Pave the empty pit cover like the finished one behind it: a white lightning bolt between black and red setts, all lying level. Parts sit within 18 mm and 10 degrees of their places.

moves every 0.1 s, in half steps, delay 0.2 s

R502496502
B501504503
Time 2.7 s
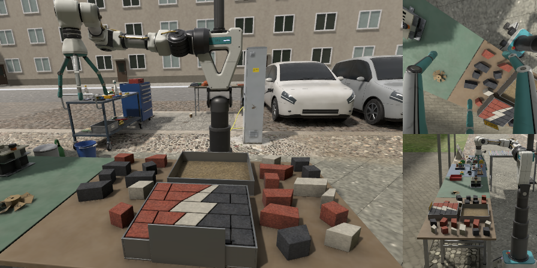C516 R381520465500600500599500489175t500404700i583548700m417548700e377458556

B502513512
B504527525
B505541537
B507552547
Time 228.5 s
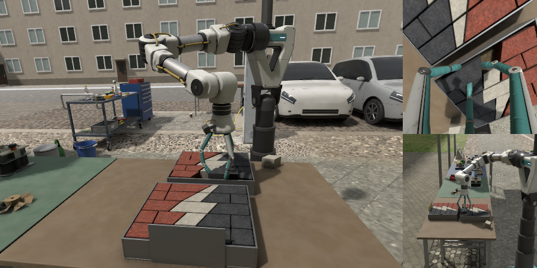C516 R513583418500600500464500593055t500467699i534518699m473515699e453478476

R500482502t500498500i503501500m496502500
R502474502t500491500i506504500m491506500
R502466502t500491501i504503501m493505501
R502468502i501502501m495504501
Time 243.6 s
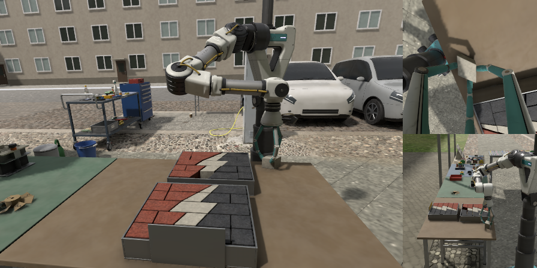C516 R567590461500600500420500441043t500462699i519512699m480511699e479506456

hold
hold
R502492502
R502486502
R502474504
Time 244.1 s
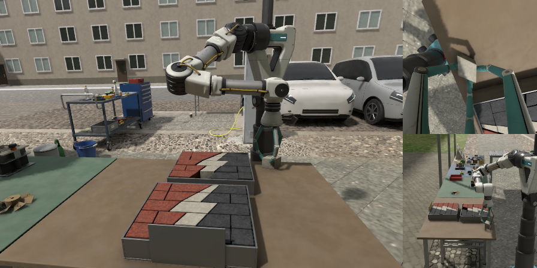C516 R567590461500600500420500441043t500462699i519512699m480511699e479506456

R500458504i479484491m521490492
R498432502
R496408498
R481406490498498500500
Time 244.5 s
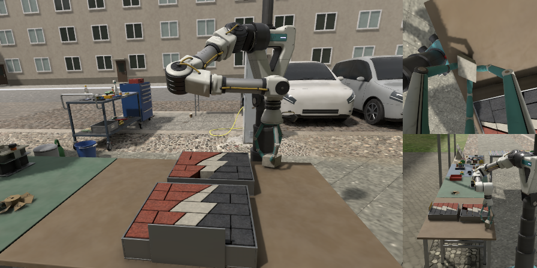C516 R567587461500600500420500441042t500462699i519512699m481511699e479505456

R460420477500494500500
R428448460500490500500
R401472443500488500500
R379488430500486500500i478485491m520491494
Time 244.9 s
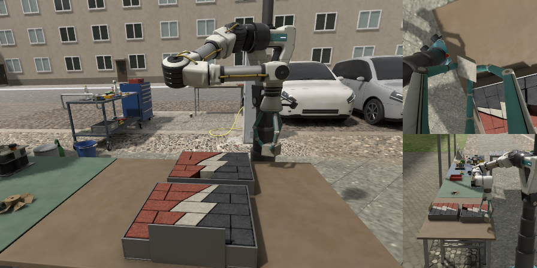C516 R564574460500600500420500440042t500462699i520511699m481511698e476498455

R367494421500484500500
R360494418500484500500
R358494416498484500500
R358494416498484500500
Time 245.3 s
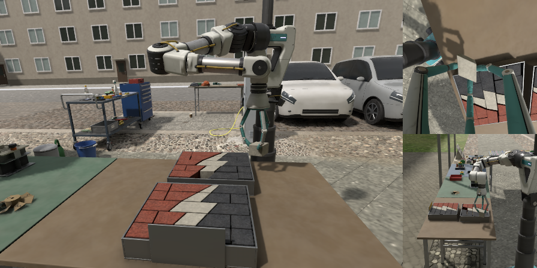C516 R547571449500600500425500434042t500462699i520511699m481511699e461486466

R358496416498482502500
R360496416498482502500
R362498418498482500500
R371500423498484500500
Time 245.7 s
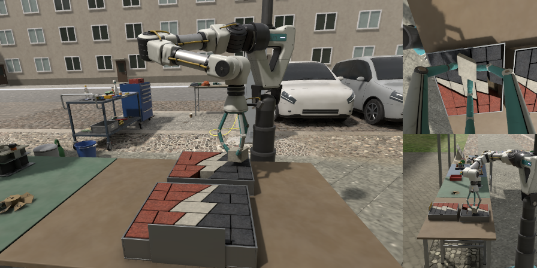C516 R524571436500600500431500428042t500462699i520511699m482511699e451474479

R384504432498486500500
R409504448
R437502465498492502500
R466500481
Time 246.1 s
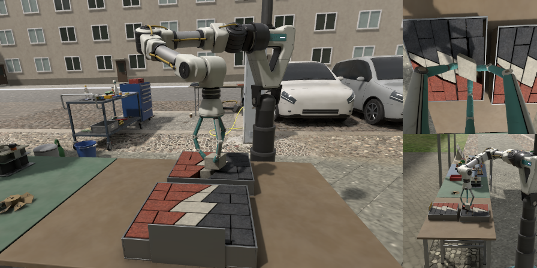C516 R501572422500600500438500421042t500462699i520511699m482511699e447468486

hold
hold
R500496504500500500500
R502494504
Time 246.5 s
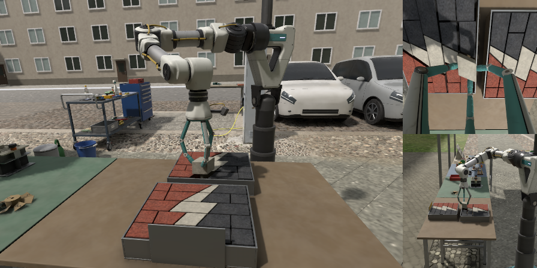C516 R495573418500600499440499420042t500462699i520511699m482511699e447468487

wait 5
R502494504
hold
hold
R502502504502504500500
R501510506502508500500
